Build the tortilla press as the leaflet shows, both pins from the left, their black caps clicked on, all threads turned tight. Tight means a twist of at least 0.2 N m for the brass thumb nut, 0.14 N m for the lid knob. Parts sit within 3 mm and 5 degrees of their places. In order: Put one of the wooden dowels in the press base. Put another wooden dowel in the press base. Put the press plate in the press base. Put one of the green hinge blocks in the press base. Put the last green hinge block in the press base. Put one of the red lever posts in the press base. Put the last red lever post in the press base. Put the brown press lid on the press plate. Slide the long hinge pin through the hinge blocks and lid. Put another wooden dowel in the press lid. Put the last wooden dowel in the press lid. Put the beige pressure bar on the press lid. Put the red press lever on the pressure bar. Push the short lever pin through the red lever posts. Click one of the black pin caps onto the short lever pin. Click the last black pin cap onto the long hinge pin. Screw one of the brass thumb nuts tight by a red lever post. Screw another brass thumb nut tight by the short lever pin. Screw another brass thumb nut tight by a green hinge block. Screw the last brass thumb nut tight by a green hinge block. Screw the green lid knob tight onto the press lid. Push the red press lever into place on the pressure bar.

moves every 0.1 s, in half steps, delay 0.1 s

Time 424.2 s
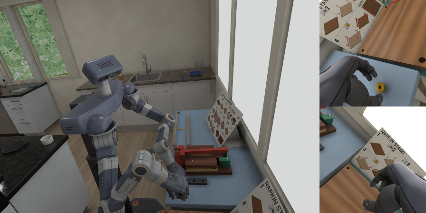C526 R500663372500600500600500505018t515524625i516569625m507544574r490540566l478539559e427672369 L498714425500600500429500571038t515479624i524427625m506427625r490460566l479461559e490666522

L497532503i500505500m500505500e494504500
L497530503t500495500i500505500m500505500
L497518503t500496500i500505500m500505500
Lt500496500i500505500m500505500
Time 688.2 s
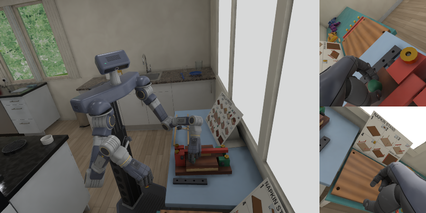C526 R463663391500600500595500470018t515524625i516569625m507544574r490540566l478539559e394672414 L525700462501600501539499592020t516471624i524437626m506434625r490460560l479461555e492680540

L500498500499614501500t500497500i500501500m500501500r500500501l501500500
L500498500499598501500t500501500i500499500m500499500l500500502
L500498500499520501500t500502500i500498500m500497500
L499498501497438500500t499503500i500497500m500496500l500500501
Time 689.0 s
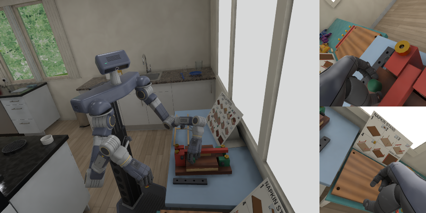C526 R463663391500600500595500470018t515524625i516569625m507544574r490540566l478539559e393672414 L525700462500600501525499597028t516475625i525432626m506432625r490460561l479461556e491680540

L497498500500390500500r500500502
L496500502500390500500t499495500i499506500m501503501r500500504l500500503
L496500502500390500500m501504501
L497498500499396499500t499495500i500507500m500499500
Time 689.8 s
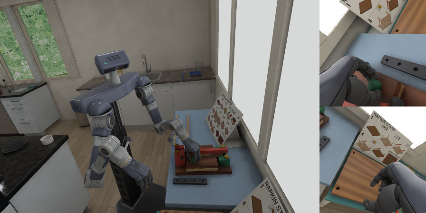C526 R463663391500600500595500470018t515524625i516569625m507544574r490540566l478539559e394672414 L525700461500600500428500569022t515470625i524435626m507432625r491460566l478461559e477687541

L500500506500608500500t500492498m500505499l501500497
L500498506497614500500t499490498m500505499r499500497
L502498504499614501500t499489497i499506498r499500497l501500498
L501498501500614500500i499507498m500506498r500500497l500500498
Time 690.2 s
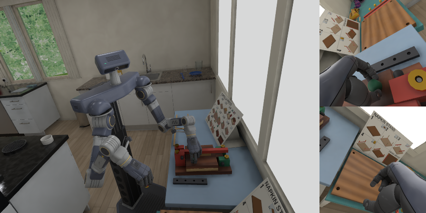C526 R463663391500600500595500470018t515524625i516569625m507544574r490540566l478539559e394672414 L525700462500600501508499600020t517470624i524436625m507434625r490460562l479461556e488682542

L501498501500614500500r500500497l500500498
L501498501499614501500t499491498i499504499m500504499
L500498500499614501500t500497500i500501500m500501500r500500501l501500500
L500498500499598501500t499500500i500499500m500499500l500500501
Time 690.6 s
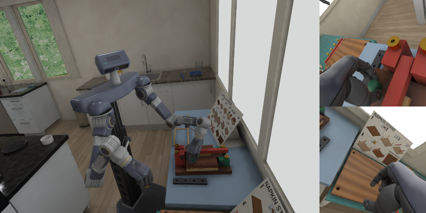C526 R463663391500600500595500470018t515524625i516569625m507544574r490540566l478539559e394672414 L526700462501600501580499560021t518471625i524436626m507434625r490460560l479461554e504668532

L499498501499520501500t498502500i500498500m500497500
L497498503499436501500t498503500i500497500m500496500l500500501
L497498506500396500500m500498500
L497498506500390500500
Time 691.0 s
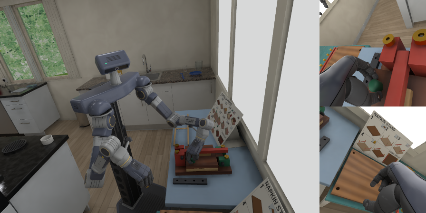C526 R463663391500600500595500470018t515524625i516569625m507544574r490540566l478539559e393672414 L526701462500600501570500571027t517474625i524433626m507431625r490460561l479461555e503669533

L497498503499390499500i500498500r500500502l501500501
L496498502499388499500t499501500l500500502
L496498502500388500500r500500502l500500503
L497498500500390500500t499494500i499506500m500504500r500500503l500500503
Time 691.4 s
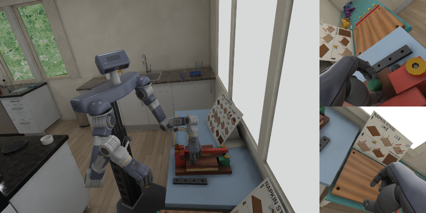C526 R463663391500600500595500470018t515524625i516569625m507544574r490540566l478539559e393672414 L525700462500600501483499599029t516475625i524431626m507431625r490460563l479461557e484685543

L497498500500390500500m500501500
L496498502500396500500t499494500i500506500
L499498501499434499500t500498499i500503499m500502499
L502500504499484499500t500495498i499504498m499506498
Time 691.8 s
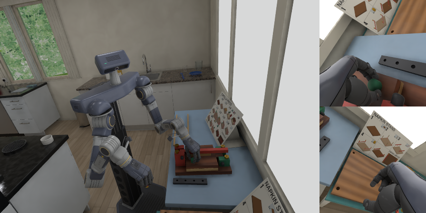C526 R463663391500600500595500470018t515524625i516569625m507544574r490540566l478539559e394672414 L525700461500600500424500565022t515470625i524435626m507431626r490460566l479461559e477687542

L502500507501542501500t501491497i499505498m499508498r500500497l500500498
L502500507503588500500m500506499l501500497
L502500504500610500500t500491498i499506499r500500497
L500498503500614500500t498490497i499508498m500505498r500500497l501499497
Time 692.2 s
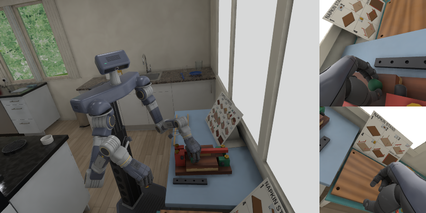C526 R463663391500600500595500470018t515524625i516569625m507544574r490540566l478539559e394672414 L525700462500600501457499590020t519469624i524435626m506434625r490460563l479461557e479686543

L503498503499614499500t496490497r500500497
L504498504497614500500t494491497i499506498r500500497l500500498
L506498503499614501500t492491497i499503499m500506498r500500497l500500498
L508498500499614501500t493494499m500504499
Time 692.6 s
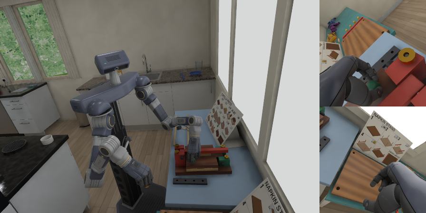C526 R462663391500600500595500470018t515524625i516569625m507544574r490540566l478539559e393672414 L524701462500600502548498588013t522465623i524440624m506434625r491460559l479460554e496676538

L510496498497614500500t497500500i500499500m500502499r500500501l500499500
L507496498496606502500t499503501i501498501m500499500l500500501
L504494498496566502500t498506501i501497501m500498500
L500494500499524501500t498505500i500497500m500497500
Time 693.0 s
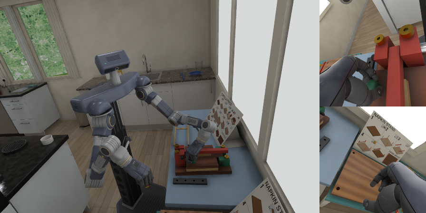C526 R463663391500600500595500470018t515524625i516569625m507544574r490540566l478539559e394672414 L526701462500600500593500537019t523468624i524437625m506432625r491460560l479460554e507662527

hold
Lt499502500m500500499
Li500499500m500502500
Lt499501500i500498500r500500501l501500501
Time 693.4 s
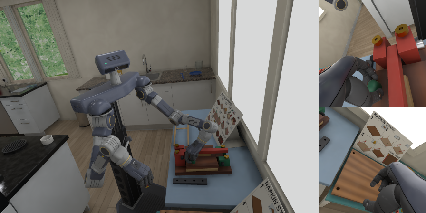C526 R463663391500600500595500470018t515524625i516569625m507544574r490540566l478539559e394672414 L526700462500600500594500535024t521471624i524435625m506430625r491460560l479460554e508661527

Lt497502500i500497500r500500502l500500502
L499500501t496503500m501500500l500500503
Lt496503501r500500502
Lt497502501i500499501r500500502
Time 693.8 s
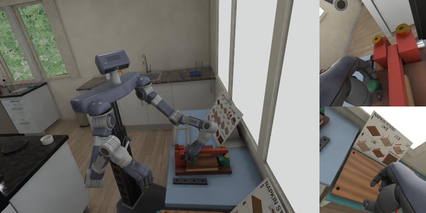C526 R463663391500600500595500470018t515524625i516569625m507544574r490540566l478539559e393672414 L526700461500600500594500535028t517475624i524432625m506432625r491460563l479460557e508661527

Lt498501500l500500502
Lr499500502
L500500503499476499500t499500500
L500500503500432500500r500500502
L497498506500400500500l501501501
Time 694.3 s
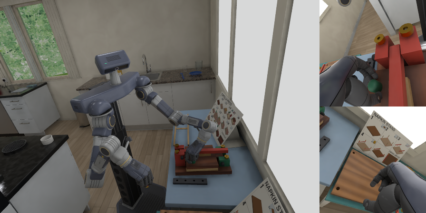C526 R463663391500600500595500470018t515524625i516569625m507544574r490540566l478539559e393672414 L526701461500600500583500555029t515475624i524431626m506431625r490460565l478460559e505666531

L497496506500390500500r500499501
L496498504500388500500
L497498503500388500500
L497498503500390500500
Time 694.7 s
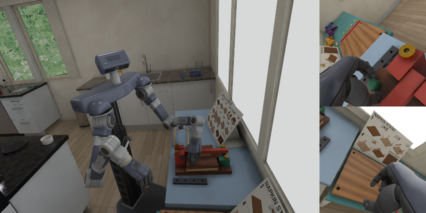C526 R463663391500600500595500470018t515524625i516569625m507544574r490540566l478539559e393672414 L525700462500600501525499597030t515475625i524431626m507430626r490460566l479461560e494678540

L499498501500390500500
L497500503500388500500t500494500i500502500m500501500
L497500503500388500500
L500498503499414499500t500494500
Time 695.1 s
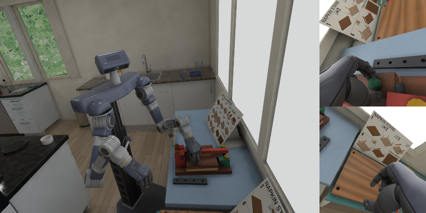C526 R463663391500600500595500470018t515524625i516569625m507544574r490540566l478539559e393672414 L525700461499600500445499583027t515473625i524431626m507429626r490460566l479461560e480686543

L500498503500458497500t500495499
L502500504501514499500t500495499i499502499
L500500506501568501500t500497499i499505499m500503499
L500500506500600500500t500494498i499507498m500505498r500500498l500500498
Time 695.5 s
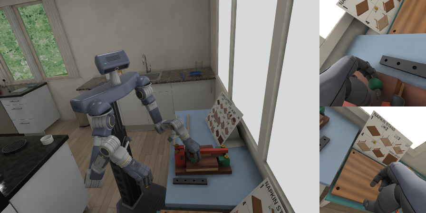C526 R463663391500600500595500470018t515524625i516569625m507544574r490540566l478539559e394672414 L525700461500600501433500574023t515468624i524431626m507430626r490460566l479461560e477687542

L502498504500612500500t500490497i499510498m499507498r500500497l500500497
L500498503499614501500l501500497
L501498501499614501500r500500497l501500497
L500498503497614500500t498490497m501504499r500500497
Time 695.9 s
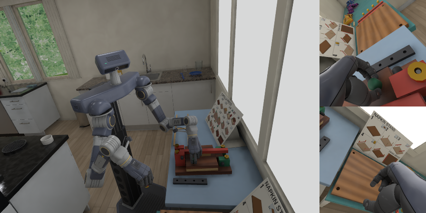C526 R463663391500600500595500470018t515524625i516569625m507544574r490540566l478539559e394672414 L525701462500600501508499600020t518468624i524433626m505433625r490460563l479461557e487683542

L500496503497612500500t496490497i499507498l500500498
L504496501499612501500t497495499i500502500m500502500r500500499
L504496498499612501500t499502501i500497501m499501500r500500502l500500501
L504496498497562500500t498504501i500495501m499500500r500500502
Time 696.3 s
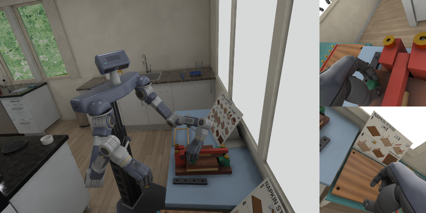C526 R463663391500600500595500470018t515524625i516569625m507544574r490540566l478539559e393672414 L525701462500600501580499560016t521465624i524437625m506431626r490460561l479461555e503670534

L500498500500474500500t498505500i500494500m500498499
L496498504500412500500
L496498507500390500500
L497498506500388500500t499503500m500501500r500500501l500500501
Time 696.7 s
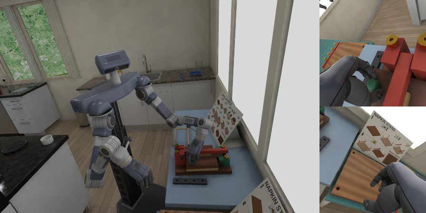C526 R463663391500600500595500470018t515524625i516569625m507544574r490540566l478539559e393672414 L526701462500600501563499578026t519471624i524431625m505430625r490460563l479461556e502671535

L497498503500388500500t498503500m500503500r500500502l500500502
L499498501499388499500
L497498500499390499500m500504499
L497498503500390500500t498496500m501500500r500500502l500500502
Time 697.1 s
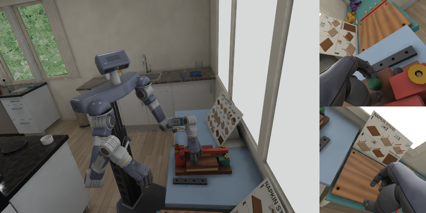C526 R463663391500600500595500470018t515524625i516569625m507544574r490540566l478539559e393672414 L525700462500600500483500599029t517474624i524430625m505429626r490460564l479461558e486684543

L497500503500388500500t498496500
L499500501500412500500
L499498501499458499500t499497500
L500500503500514500500t500497501
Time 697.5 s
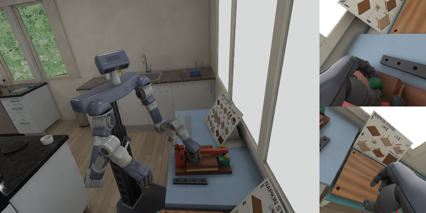C526 R463663391500600500595500470018t515524625i516569625m507544574r490540566l478539559e394672414 L525700461500600499423500564026t515470624i524429626m506429626r490460566l479461560e477687542

L499500504503568500500t500497501
L502500504500602500500t500496500e537488516
L502498504500612500500t500494500
L502498504500612500500t500497499i499502500m500502499
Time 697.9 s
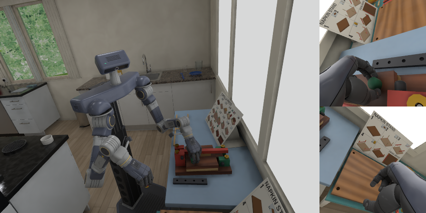C526 R463663391500600500595500470018t515524625i516569625m507544574r490540566l478539559e394672414 L525701462500600501467499595024t515467625i524429626m506429626r490460566l479461560e481686544

L500498503499612501500t500493497i499505499m500505498r500499499l500500499
L500498500499612501500t500490496i499507499m500508498r500500497l501500497
L500496500499612501500t499489496
L500496500499612501500t498494499i500502500m500503500r500500499l501500500
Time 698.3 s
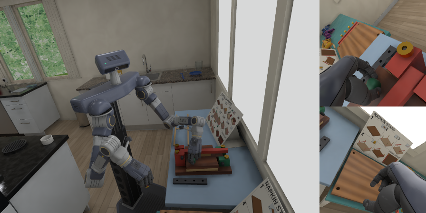C526 R463663391500600500595500470018t515524625i516569625m507544574r490540566l478539559e393672414 L525701462500600501549499587020t519466624i523433625m506430625r490460564l479461558e496677541

L501496499497612500500t497501500i500497500m500499500r500500502l500500502
L501494499497566500500t497503501i500494501m500497500
L499496499500486500500t497504500i500494500m500496499
L497498503500428500500i500497500m500496500
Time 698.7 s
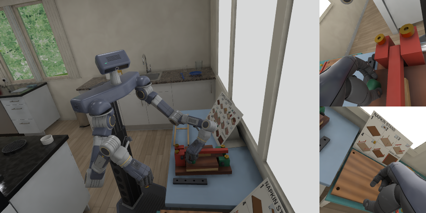C526 R463663391500600500595500470018t515524625i516569625m507544574r490540566l478539559e393672414 L526700461500600500588500547024t519469625i523430626m506428626r491460565l479461559e507663530

L496498507500408500500i500501500m500499500
L497498506500406500500t498498499i500505500m500505500
L497500503500408500500t498500500m500505500
L499500501499428501500i500505500m500505500
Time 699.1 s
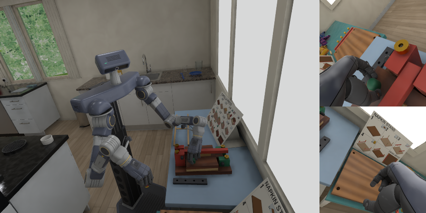C526 R463663391500600500595500470018t515524625i516569625m507544574r490540566l478539559e393672414 L525700462500600500540500592024t516469624i523431626m506428626r491460566l479461559e498676540

L500498503499466501500t500498499i500501499m500501499
L500500503500512500500t501493498i500503499m500503499r499499498l500500499
L502500504501558499500t501489497i499505499m500505498r500500497l500500497
L501500501501584499500i499505499l501500497
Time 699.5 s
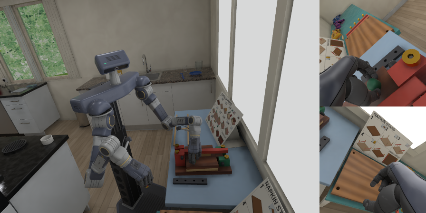C526 R463663391500600500595500470018t515524625i516569625m507544574r490540566l478539559e393672414 L525701462500600500528500596022t516467624i524432625m506429625r490460565l479461559e492680542

L501500501500592500500t499492498i499506499r500500497
L499498501499594501500t498496499i500503499m500502499r500500499
L500498500499594501500t498501500i500499500m500499500r500500501l499500501
L500496500500574500500t498503500i500496500m500498500
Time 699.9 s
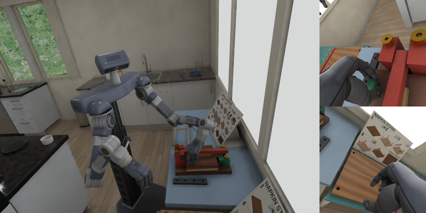C526 R463663391500600500595500470018t515524625i516569625m507544574r490540566l478539559e394672414 L526701462500600500582500557018t519465624i523435625m506430625r490460562l479461556e504668534

L499496499500536500500
Li500498500l500500501
L496498504500502500500m500501500
Lt498499500i500501500m500504500
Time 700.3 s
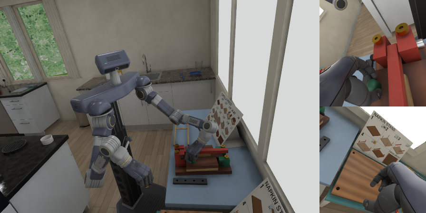C526 R463663391500600500595500470018t515524625i516569625m507544574r490540566l478539559e393672414 L526700462500600500594500535025t518470624i523431625m506428625r490460563l478461558e508660527

L497500503500476500500
L496500502500430500500
L494500503499400499500t499498499
L496498504499390499500t500497499
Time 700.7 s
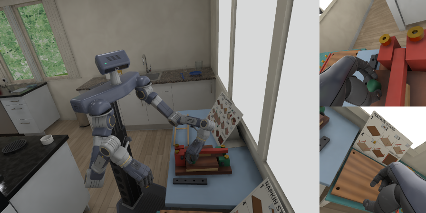C526 R463663391500600500595500470018t515524625i516569625m507544574r490540566l478539559e393672414 L526701461500600501577499564024t516470624i523432625m506431625r490460563l478461558e506666532

L497496506499388501500
L497498503499388501500
L499498501500388500500
L499498501500390500500t501500500m500504499
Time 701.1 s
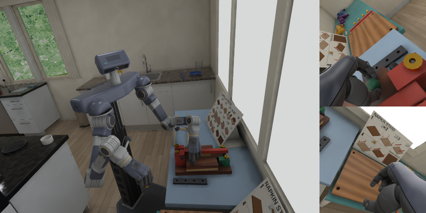C526 R463663391500600500595500470018t515524625i516569625m507544574r490540566l478539559e393672414 L525701462500600500504500600023t516468624i523431625m506429626r490460563l478461558e490681543

L499498504500390500500t499502501i500499500m500502499r500500503l501500502
L499500504500388500500t499500500i500501500m500503499r500500502l501500501
L499498504499412499500t499495498i500504499m500505498r500499499l501499499
L499498501500458497500t500491497i499506499m500506498r500500497l501500497
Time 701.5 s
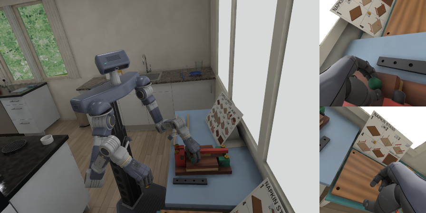C526 R463663391500600500595500470018t515524625i516569625m507544574r490540566l478539559e393672414 L524700461500600499427500568023t516468624i524430625m506429625r491460565l479461559e478687543

L500500503503514500500l501500497
L502500504501568501500t501496499i499503499m500504499r499500497
L502500504500600500500r499500497l500500498e536490518
L500498506500612500500t499494499i500504499l500500498
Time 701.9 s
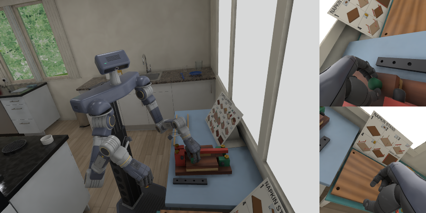C526 R463663391500600500595500470018t515524625i516569625m507544574r490540566l478539559e394672414 L525700462500600501448499586021t517468623i523431625m506431625r490460562l479461556e479686544

L499498504500612500500t498493498i500505499m500504499r500499497l500500498
L499498501499612501500r500499497l500499498
L499500501499614501500t498493498l500499498
L501498501497612500500t498492498m500505499r500499498l500499498
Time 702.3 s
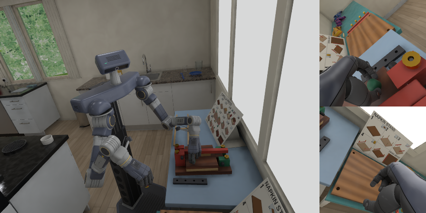C526 R463663391500600500595500470018t515524625i516569625m507544574r490540566l478539559e394672414 L525701462500600501529499596020t518467623i524434624m506431625r490459558l479460553e492680543

L503498500500612500500t498496499i500500501m500502499r500500499l501500500
L503498500500612500500t498501500i500498500m500500499r500500501l500501501
L503498497499562501500t497504500i500497500m500499500
L500498500500472500500i500500499
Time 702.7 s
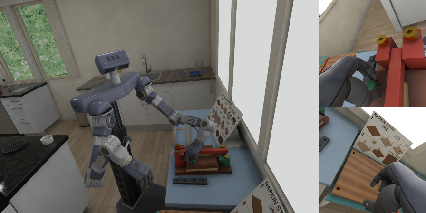C526 R463663391500600500595500470018t515524625i516569625m507544574r490540566l478539559e393672414 L525700462500600500589500546020t520467623i524434624m506431624r490459558l478460553e507665532

L497500503501410499500
L496498507499390499500t498499500i500501500m500501500
L496498504499388499500
L497500503500388500500
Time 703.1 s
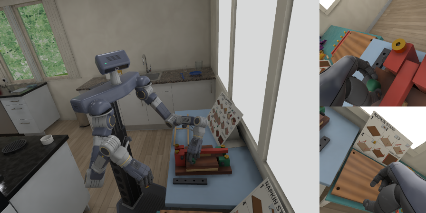C526 R463663391500600500595500470018t515524625i516569625m507544574r490540566l478539559e393672414 L525700462500600500545500589023t517469623i524434624m506429625r490459558l478461553e500674540

L500500503500388500500m500504499
L500500503500390500500
L502498504500388500500t498499501i500497501m500501500r500501508l501500506
L499500504500388500500
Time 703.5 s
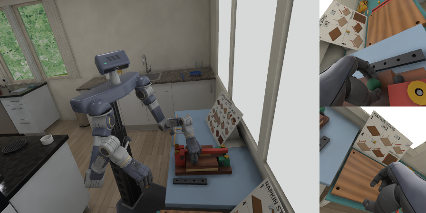C526 R463663391500600500595500470018t515524625i516569625m507544574r490540566l478539559e393672414 L525701461500600500464499593023t517469623i524433624m506429625r490459559l478461554e484685545

L499498504499414499500
L499498501499458499500t499497500
L500500503501512499500t499496500
L502500504503568500500t499500500
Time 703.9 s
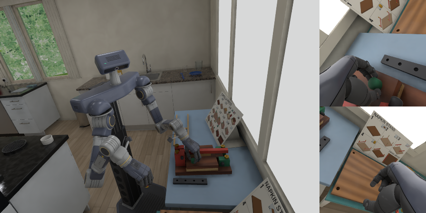C526 R463663391500600500595500470018t515524625i516569625m507544574r490540566l478539559e394672414 L524700461500600500425500566024t515468625i524429626m506428626r490460566l479461559e478686543

L502500504501602501500t500496499i499504500m500504499r500500499
L502498504499612501500t501493497i499506499m500506498r500500497l500500498
L500498503497612500500t501490497i499507499m500507498
L500498503497612500500t500490497r500500497l501500497
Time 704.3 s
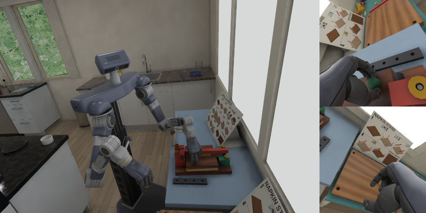C526 R463663391500600500595500470018t515524625i516569625m507544574r490540566l478539559e394672414 L525701462500600501498499600021t517466624i524432625m506430625r490460564l479461558e488683544

L499496501500612500500t498490497r500500497
L501496501500612500500i500503499m500506498r500500497l501499498
L503498500499612501500t497496499i500501500m500503499r500500499
L504496498499612501500t499502500i500498500m500499500r500500502l500500501
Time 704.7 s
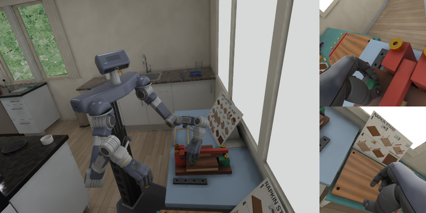C526 R463663391500600500595500470018t515524625i516569625m507544574r490540566l478539559e393672414 L525701462500600501566499575015t520463623i523436625m506430625r490460561l479460555e500674539

L503494497499588501500t497505501i500496501m500498500r500500502
L500494497499542501500t496507501i500495500m500496500
L497498500500512500500t497503500i500498500m500498500
Lm500501500
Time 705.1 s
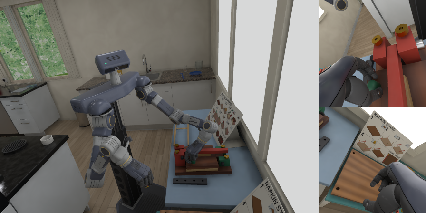C526 R463663391500600500595500470018t515524625i516569625m507544574r490540566l478539559e394672414 L526700462499600500594501534025t521469624i523431625m506428625r490460563l479460557e509660528

Lm500504500
L497500503500474500500t498499500
L499500501500430500500t498499500
L497498503500400500500
